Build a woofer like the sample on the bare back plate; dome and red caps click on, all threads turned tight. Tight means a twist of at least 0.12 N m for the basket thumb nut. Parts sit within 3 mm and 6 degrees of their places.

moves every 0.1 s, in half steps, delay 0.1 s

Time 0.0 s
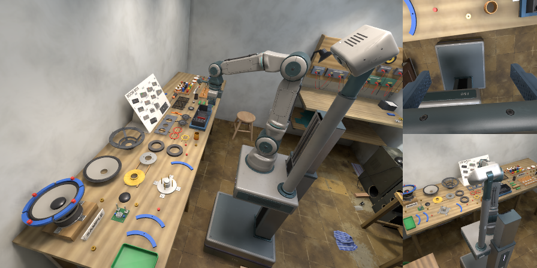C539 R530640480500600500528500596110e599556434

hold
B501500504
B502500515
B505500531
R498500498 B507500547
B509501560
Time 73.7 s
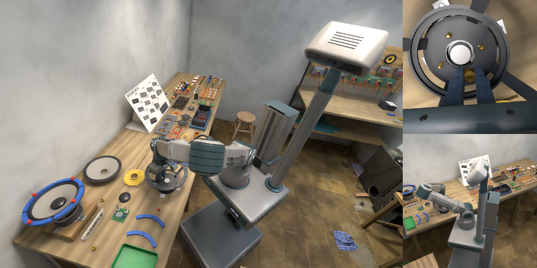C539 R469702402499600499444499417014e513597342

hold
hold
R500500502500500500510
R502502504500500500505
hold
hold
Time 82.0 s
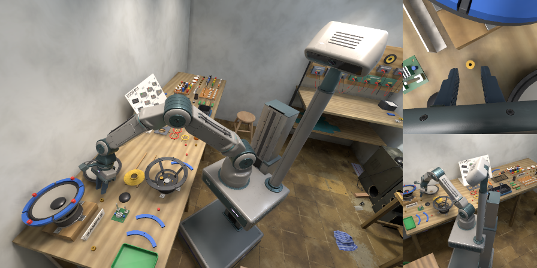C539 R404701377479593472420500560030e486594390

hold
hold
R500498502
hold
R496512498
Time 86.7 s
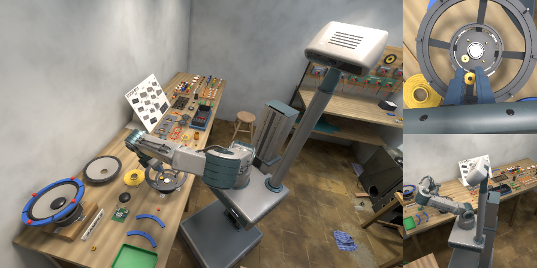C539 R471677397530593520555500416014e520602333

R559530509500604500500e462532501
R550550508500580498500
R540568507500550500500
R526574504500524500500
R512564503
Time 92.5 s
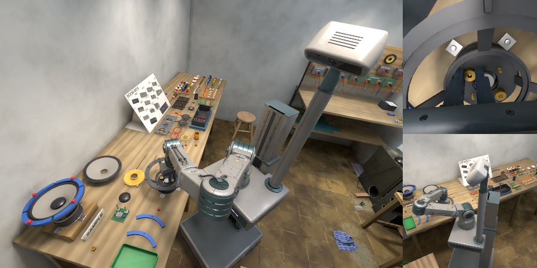C539 R483701399500600500412500452014e521621323

R501500510500514498500e474674470
R501498508502512500500
R502500502e488674497
R502500500e489686511
hold
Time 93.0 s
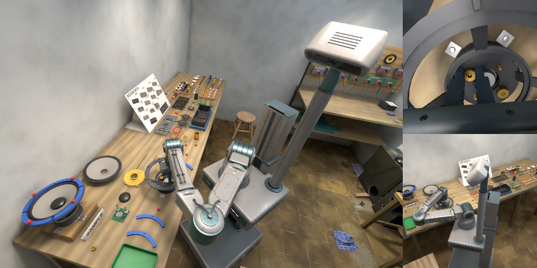C539 R483701398500600499409500459014e517660320

hold
hold
hold
hold
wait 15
R502500500502468498500e509446491
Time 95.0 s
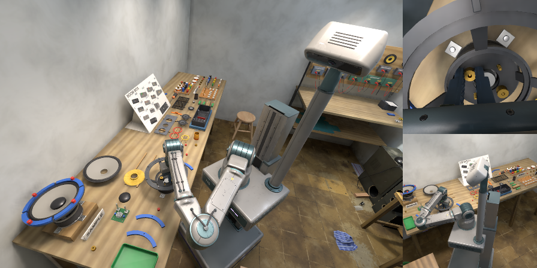C539 R483701398500600500409500458014e517665320

R502500500502436498500e515412483
R502500500500414498500
R502500500500414498510
R502500500500440498506e500488500
hold
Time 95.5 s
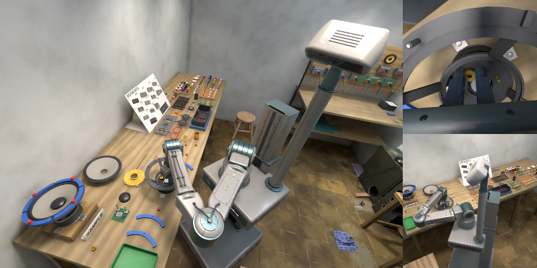C539 R483701398500600501445500416023e519652318

R500500500500494500500
R498498500
R500492500500494500500
R500482502500482500500
R500478500500442500500e500478502
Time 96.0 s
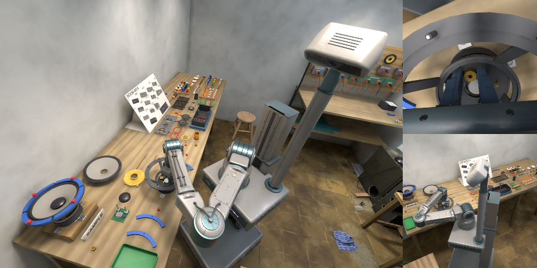C539 R483700398500600501452501412020e519650318

R500480500498402498500e500476498
R498488500498380498500e500470500
R500496502500374498500e504468500
R500498500500372500500e506472500
R500500498498372500500
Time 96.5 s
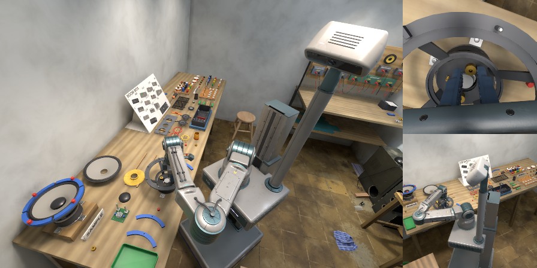C539 R483697399500600501538500408020e519643318

R500500500498374498500e502472502
R500500500500374498500e506476500
R500500500500372500500e506476500
R500500500498372500500
R500500500498372498500e502468506
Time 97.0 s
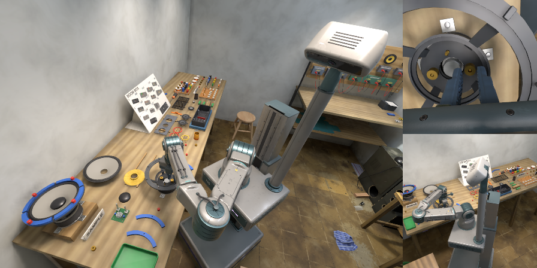C539 R483697398500600500600500492020e520636319

R500500500500374498500
R500500500500374500500e508472501
R500498500500372500500e505470506
R500500500500372498500
R500500498500380498500e505468508
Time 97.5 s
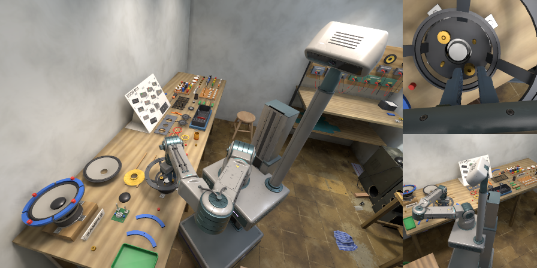C539 R483697399500600500552500585020e522627320

R500500500500422500500
R500500502500468500500
hold
hold
hold
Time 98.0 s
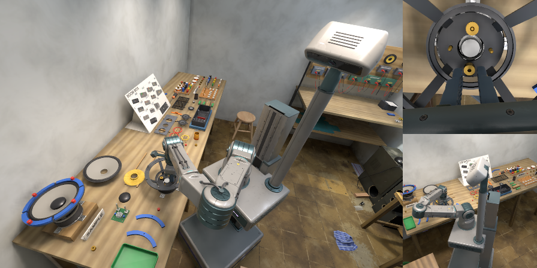C539 R483697399500600501509499600020e522625321

Re504474506
Re510426523
Re515388541
R500498500e518380554
Re517386562
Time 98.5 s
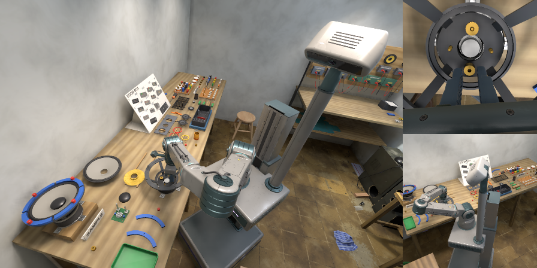C539 R483697399500600500509500600020e524606328

Re514394569
Re512400575
Re509408581
Re509418583
R500500498e507430583
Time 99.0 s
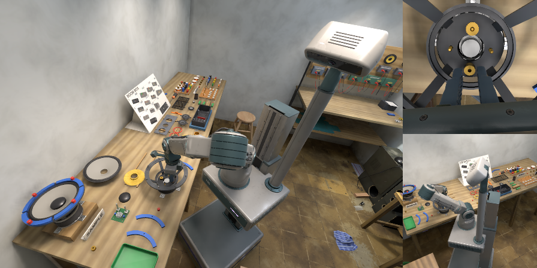C539 R483697399500600501509499600020e527582347

Re505440583
Re504448581
R500498500e504456577
Re502464572
Re500470568
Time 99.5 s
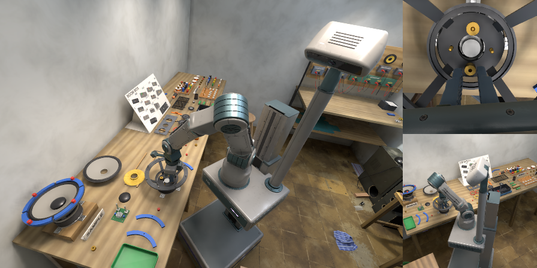C539 R483697398500600501509499600020e528570367

Re499474562
Re499480558
Re500484554
Re500486550
Re498488546
